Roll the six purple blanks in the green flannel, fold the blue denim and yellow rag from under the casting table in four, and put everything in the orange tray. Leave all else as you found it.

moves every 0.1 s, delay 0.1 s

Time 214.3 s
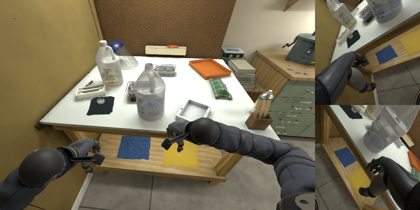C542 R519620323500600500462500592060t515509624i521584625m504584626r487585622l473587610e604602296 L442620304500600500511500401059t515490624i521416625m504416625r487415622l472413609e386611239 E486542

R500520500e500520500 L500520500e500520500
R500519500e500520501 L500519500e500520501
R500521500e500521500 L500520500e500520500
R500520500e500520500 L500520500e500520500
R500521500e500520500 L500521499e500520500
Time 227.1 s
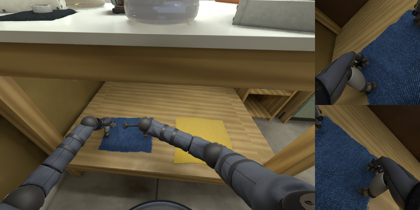C542 R483665369499600501496499600060t515509624i521584625m503584625r487585622l473587610e556615306 L428665371500600500494500400052t515487624i521421625m505418625r487421622l473419610e408612268 E486542

Lt500495500m500504501r500506500l500505500
Lt500498500i500503500m500504500r500506500l500506500
Rm501501501 Lr500505500
Rt501503501 Lt500499500m499503500l500504500
Lr500502500
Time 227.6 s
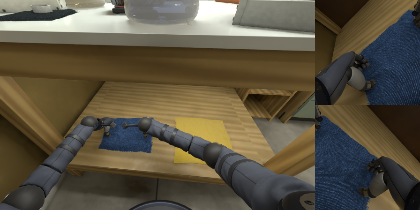C542 R483665369499600501496499600060t515509624i521584625m504584625r487585622l473587610e556615306 L428665371500600501494501400043t515483624i521425625m505423625r487428622l473426610e408612268 E486542

Lr500502500
Rt501502500i500499500m500500501r500499500 Li500501500m500501500l500501500
R501505499t501504500i500498500m500499500r500494500l500494500
R501505498t501512499i500494500m500497499 Lt500499500i500499500m500499500r500497500l500497500
Rt501519498i500490500m500494499r500494500 Lt500500501r500494500l500494500
R501504498t501521497i500489499m500493499r500496500l500497499 Lr500493500l500493500
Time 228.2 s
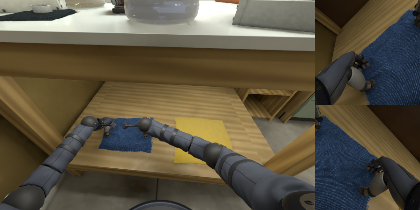C542 R482665369499600501496499600048t515517624i521578625m504582625r487579622l473581610e556615306 L428665371500600501494501400043t515483624i521425625m504424625r487428622l473425610e408612268 E486542

R501504498t501518497i500489499m500492500r500494500l500495500 Li500499500
R501504497t500509499m500492500r500492500l500493500
R501504497t500502500m500495500r500495500
R501504497t499494501i500501500r500498500l500498500 Lt500498499r500501500l500499500
R501504497t499488502i500505501m500502501r500503500l500502500 L499506498t500495499i500501500m500501500r500506500l500506500
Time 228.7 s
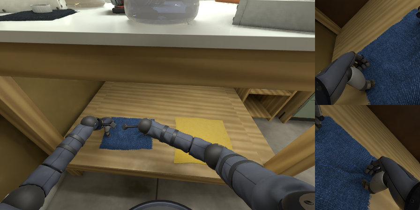C542 R483665368499600502496498600024t516532622i521569624m504572624r487571622l473574609e556616305 L428665371500600501494501400043t515483625i521424625m504424625r487423622l473421610e408612268 E486542

R501504497i500504501m500500501r500501500l500501500 L499505497t501490499i500504500m500502500
R501505497t499490502 L499505497t501484497i500508499m500504499
R501505497t500494502m500500501r500498500 L500505497t501480496i500510498m500505499
R501506496t500500501i500499500r500495500l500495500 L500505497t501483496i500510498m500506499r500503500l500503500
R501506496t501509498i500494499m500497499 L499505496t501489497i500508499m500505500r500504500l500504500
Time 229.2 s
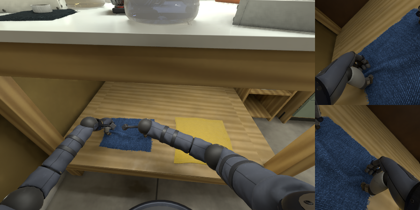C542 R483665367499600501496499600033t515525624i521572625m504573626r487571622l473574609e557616305 L428665370500600501493501400016t516463621i521433624m504430624r487429622l473427610e407612267 E486542

R501505496t501517496i500490498m500494498r500496500l500495500 L499505496t501493498i500506499m500504500r500505500l500505500
R501505496t502518495i500490498m500494498r500497500 L499505496i500505499m500504500r500505500l500505500
Ri500493498m500495499l500498500 L499506496t500496499i500505499m500503500r500504500l500504500
R500504497t501507498i499495499m500496500r500497500l500497500 L499506496t500498500i500503500l500503500
R500504497t500504499i499496499m500497500r500497500l500496500 L499506496t500497500i500503500m500502501r500503500l500503500
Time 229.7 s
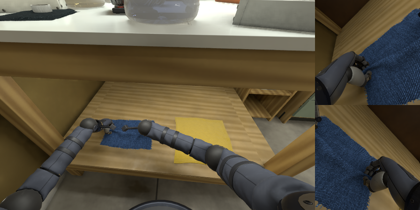C542 R483665366499600501496499600005t517543619i521561623m504566623r487566622l472568609e557617304 L428665368500600502493502400002t517456619i521440623m504437623r487436622l473434610e407613266 E486542

R500504497i500496500m500498501r500497500 L499506496t500497500i500503500
R501504497t500504500i500496500m500498501r500497500l500497500 L499506495m500502501r500503500l500503500
R501505496t500504499 L499507495t500496499i499505500m500502501r500503500l500503500
Rt500505499i500495499m500497500r500497500l500497500 L499507495m500502500
R501505496t501506498i500494499m500497500r500497500l500497500 Lt500495498m500502500r500502500l500502500
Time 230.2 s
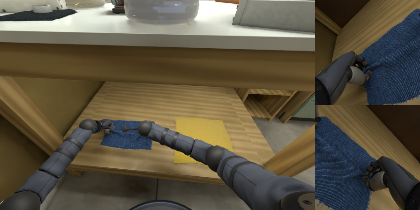C542 R483665365499600502496498600002t516544620i521559623m504562624r487562622l472564609e557617304 L428665367500600502493502400000t517455620i520441624m504440624r487440622l472438610e406614265 E486542

R501506496 L499508495t500493498i500506499m500502500r500502500l500502500
R501506496t501507498i500494499m500498500r500498500l500498500 L499508495i500506498m500502500
R501505496i500493498r500498500l500498500 L499508495i500507498m500502500r500502500l500502500
R501505496t501508497m500498500r500498500l500498500 L499508494t500493497m500502499r500502500l500502500
Ri499492498m500497500r500498500l500498500 Lt500493497
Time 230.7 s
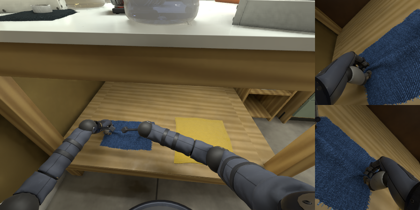C542 R483665364499600502496498600000t516544621i521559624m504560624r487558622l472560609e558617303 L428665366500600502493502400000t517454620i521441624m504442624r487443622l472441610e405614264 E486542

Li500509497
Rt500509497 Li500509498m500502500
Ri500491497m500498499r500498500l500499500
Rt501510496m500498499l500498500 L499507497t500492497
Rt501510496m500497499 Lm500502499r500501500l500501500
L499508497t501491497i500509497r500502500
hold
Lm500502500l500501500
Lt500491496i499510497
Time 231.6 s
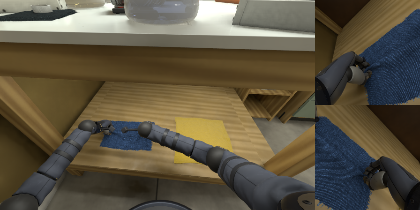C542 R483665364499600502496498600000t516544622i521559624m504557624r487555622l472557609e558617303 L427665366500600502493502400000t517454621i521441625m504443624r487445622l472443610e405614263 E486542

R500505498 L500507497m501503499
R500502499 L500504498t500490496l500501500
R500498499i499490497 L499500499r500501500
R500491501 L499494500
R500485503r500499500 L499488502i499511496m500503499
R500482505t501511495l500499500 L500482505
R501482507 L500481506
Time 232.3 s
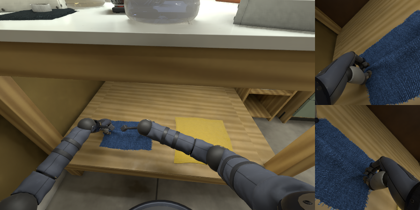C542 R483661364500600501496499600000t516544622i521558625m504557624r487555622l472557609e558616305 L428661366500600501493501400000t517454621i521441625m504443624r487446622l472444610e405612264 E486542

R501482509m500498499 L500481507l500501500
R500483509 L500483508
R500483510 L501483509
R500483510 L501483509
R500483510 L500483509
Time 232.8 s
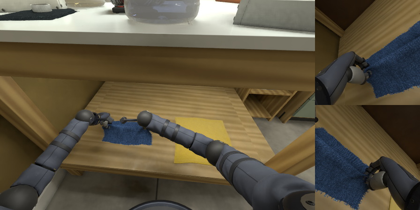C542 R483651369500600501496499600000t516544622i521558625m504557624r487554622l472556609e557612308 L428652370500600501494501400000t517454621i520441625m504444624r487446622l472445610e405608269 E486542

R500483510 L500483509
R500483510 L500483510501500500500
R500483510501500499500e498489509 L500483509
R500483510 L500483509501500500500
R500483510501500500500 L501483509
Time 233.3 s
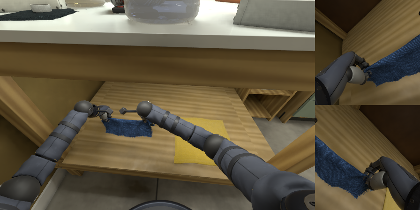C542 R483642374500600501496499600000t516544622i521558625m504557624r487554622l472556609e555607312 L428643375500600502493502400000t517454621i520441625m504444624r487446622l472445610e406604274 E486542

R500483510 L501483509501500500500
R500484510501500500500 L500484509
R500485509501500500500 L500485509501500500500
R500487508501500500500 L500487508
R501490506501500500500 L500490505
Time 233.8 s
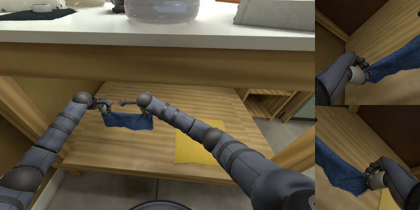C542 R483633379500600503496497600000t516544622i521558625m504557624r487554622l472556609e554603315 L428634380500600503493503400000t517454621i520441625m504444624r487446622l472445610e407600278 E486542

R501494504 L500493504
R500496502
hold
R500500500
hold
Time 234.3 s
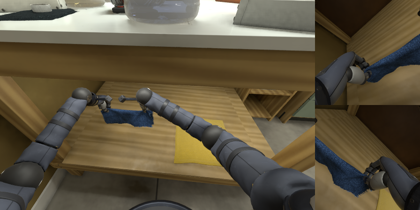C542 R483631381500600504496496600000t516544622i521558625m504557624r487554622l472556609e553602316 L428632381500600503493503400000t517454621i520441625m504444624r487446622l472445610e408599279 E486542

hold
hold
hold
hold
hold
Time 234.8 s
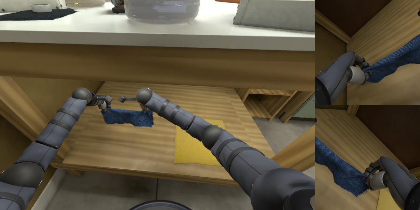C542 R483631381500600504496496600000t516544622i521558625m504557624r487554622l472556609e553602316 L428632381500600503493503400000t517454621i520441625m504444624r487446622l472445610e408599279 E486542

hold
hold
hold
hold
hold
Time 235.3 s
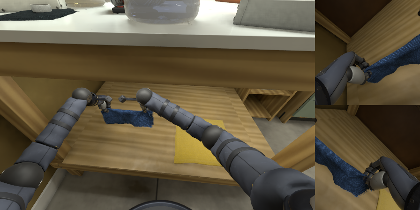C542 R483631381500600504496496600000t516544622i521558625m504557624r487554622l472556609e553602316 L428632381500600503493503400000t517454621i520441625m504444624r487446622l472445610e408599279 E486542

hold
hold
hold
hold
hold
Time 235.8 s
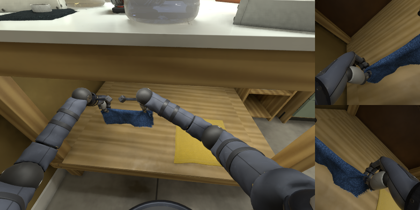C542 R483631381500600504496496600000t516544622i521558625m504557624r487554622l472556609e553602316 L428632381500600503493503400000t517454621i520441625m504444624r487446622l472445610e408599279 E486542

hold
R500501500502500500500 L500501499502500500500
R500504499504500500500 L500503499504500500500
R500507498506500500500 L500506498506500500500
R500508498507500500500 L500507498507501499500
R500509496508500501500 L499507497509501499500
R500509495510500501500 L499508496510500499500
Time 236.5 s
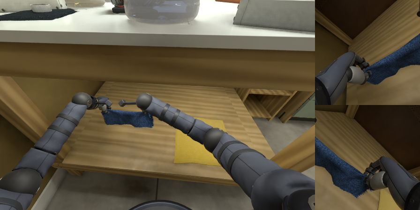C542 R483634380500599513496487599000t516544622i521559625m504557624r487554622l472556609e556606313 L428634381501599513493513401000t517454621i520441625m504444624r487446622l472445610e405604274 E486542

R500509495510500500500 L500508495510500499500
R500509495510500500500 L500508494510500499500
R500511490509500501500 L500511490509500499500
R500514485508500501500e509510490 L500514486508500499500
R499513482507500500500 L499513483507500500500
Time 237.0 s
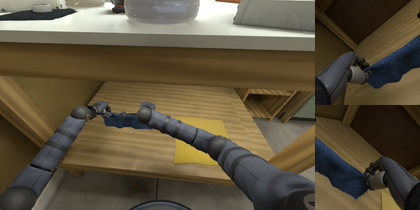C542 R483640377499595530497470595000t516544621i521559625m504557624r487554622l472556609e560612308 L428639378502595530493530405000t517454621i520441625m504444624r487446622l472445610e403613262 E486542

R500511481506500500500 L499511480506500500500
R500510479505500500500 L499510479505500499500e492511474
R500509479504500500500 L500509479504500499500e493509475
R499508478503500500500 L500507479504500500500e495509476
R500506478503500500500 L499507478503500500500e496508475
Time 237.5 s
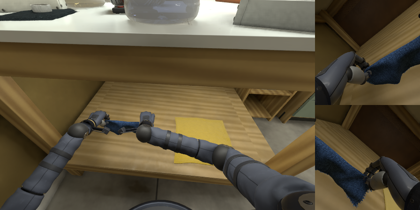C542 R483645367499592540497460592000t516544621i521559625m504557624r487554622l472556609e563617303 L428645367503592540493540408000t517454621i520441625m504444624r487446622l472445610e400619249 E486542

R500507478503500500500 L499507478503500500500e496507475
R500507479503500500500 L500507478503500500500
R499509479503500500500 L500508479
R499510479 L499510480502500500500
R500511481501500500500 L499512480502500500500
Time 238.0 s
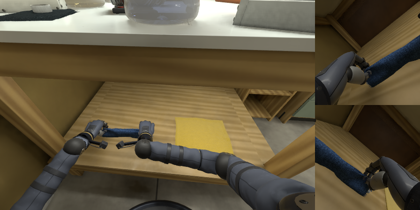C542 R483649355498589545497455589000t516544621i521559625m504557624r487554622l472556609e565622297 L427649356503590544493544411000t517454621i520441625m504444624r487446622l472445610e399622236 E486542

R500512481501500500500 L500512481
R500512481502500500500t501511496e501506492 L500512482501500500500
R499513481e501505493 L499513482502500500500
R500513482 L499514482
R500514483m500497499r500499500 L500514482
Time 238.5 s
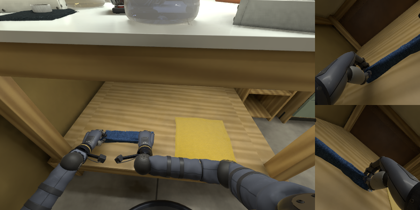C542 R483656345498588547497453588000t516544622i521559625m504557624r487554622l472556609e566625292 L427655346503588547493547412000t517454621i520441625m504444624r487446622l472445610e400625224 E486542

R499513485501500500500t501511495i499489496 L500513484
R499512486 L499512487
R500509489500500500500 L499509490
R500507493 L500507492
R500504496 L500503496
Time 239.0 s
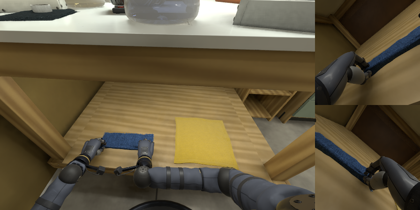C542 R483662338498588547497453588000t516544622i521559625m504556624r487553622l472556609e565628288 L427662339503588547493547412000t517454621i520441625m504444624r487446622l472445610e401626218 E486542

hold
hold
hold
R500499500t501509496i500490497m500498499r500501500 L500500499t500492497i500510497l500499500
R500499499t500500499i500495498m500501500r500504500l500504500 L500500498t499501500i500505498m500499500r500496500l500496500
R500499498t499490502i500502500m500506501r500508499l500508500 L500500498500500499500t499512503i500498500m500495501r500491500l500495499
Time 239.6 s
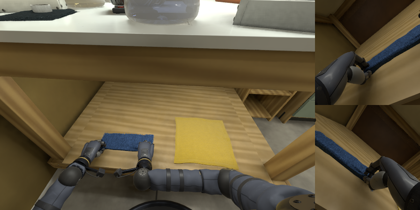C542 R482662337498588547497453588000t516544622i521559625m504556624r487555622l472556609e565628287 L427662338503588547493547412000t517455621i521441625m504443624r487446622l472444610e401626217 E486542

R500499497t499488502i500504500r500508499 L500499498t498514503i500497500l500494499
R500499497t499484503i500509501m500508502r500509500l500507500 L500499498t499518503i500491501m500491501r500491500l499490500
R500499497t500491502i500505501m500504501r500505500l500505500 L500499498t499508501i500496500m500496500r500497500l500493500
Rt500492500i500506500m500506500r500506500l500507500 L500500498t500507500i500494500m500494500r500494500l500491500
R500500497t500498500i500502500m500503500r500503500l500504500 L500500497t500502500i500498500m500498500r500497500l501497500
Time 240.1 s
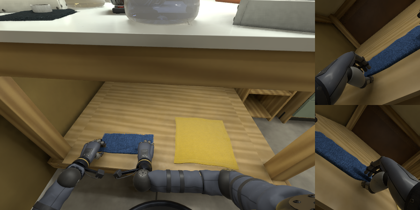C542 R483662336498588547497453588023t515527625i521566626m504565625r487565621l472567610e565628287 L427662337504588547494547412022t515472625i521435625m504435625r487435622l472433609e401626216 E486542

R500499494499500500500t500497500i500503500m500504500r500504500l500504500 L500500494499500500500t500504500i500496500m500496500r500495500l500496500
R500499491t500498500i500503500m500503500r500503500l500503500 L500499491i500497500m500497500l500497500
R500499491499500500500t500498500 L500499490499500500500
R500499490499500500500t500498500i500502500r500502500e500500500 L500499491499500500500t500502500i500498500m500498500r500498500l500498500
R500499490499500500500l501501500 L500499491498500500500
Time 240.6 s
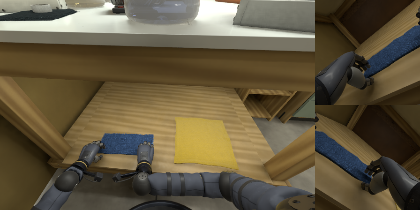C542 R482661331498589546497454589031t515524624i521570625m504570625r487570621l472572610e566629286 L427662332504589546494546411030t515476625i521430625m504430625r487430622l473428609e400625212 E486542

R500499491499500500500t500498500i500501500m500501500r500502500l501502500 L500499490t500502500i500498500m500498500r500498500l500498500
R500499491498500500500i500501500 L499499490499500500500i500499500
R499498491498500500500t500497500i500503500m500503500r500503500l500503500 L499498491498500500500t500503500i500497500m500497500r500497500l500497500
R499494493496500500500 L500494494496500500500
R500490496494500499500t500497500i500504500m500504500r500503500l500503500 L500490496494500501500t500504500i500497500m500497500r500497500l500497500
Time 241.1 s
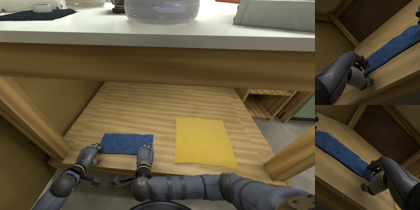C542 R482660327498591542497458591036t515521624i521572625m504572625r487573621l473575610e565630284 L427660328504591542494542409036t514479625i521427625m504427625r487427622l473425609e398623209 E486542

R500488498493500499500t500497500l500503500 L500487498493500501500i500498500m500497500r500498500l500497500
R500488499493500500500t500497500i500503500m500503500r500503500l500503500 L500488498493500501500t501504500i500497500m500497500r500497500l500497500
R500487502492500500500t500496500i500503500m500503500r500503500l500503500 L501487502492500500500t501504500i500497500m500497500r500497500l500497500
R500486506491500500500i500503500m500503500r500503500l500503500 L501486506491500500500i500497500m500497500r500497500l500497500
R500485508491500500500t500496500i500504500m500504500r500504500l500504500 L500486509491500501500t500504500i500496500m500496500r500496500l500496500
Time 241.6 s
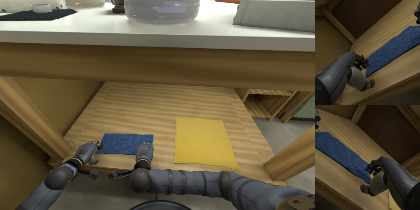C542 R482654327499596529496471596045t514517624i521577625m504577625r487577621l473580610e564628287 L427654328503596529494529404045t515484625i521423625m504423625r487423622l473420609e392619217 E486542

R500485508491500500500 L500486508491500501500
R500486509491500499500t501495500i500504500m500504500r500504500l500504500 L500485508490500501500t500504500i500496500m500496500r500496500l500496500
R500487508491500499500e494494512 L501486508491500500500i500497500
R500492505 L501492505495500500500
Rt500499500 L500497502
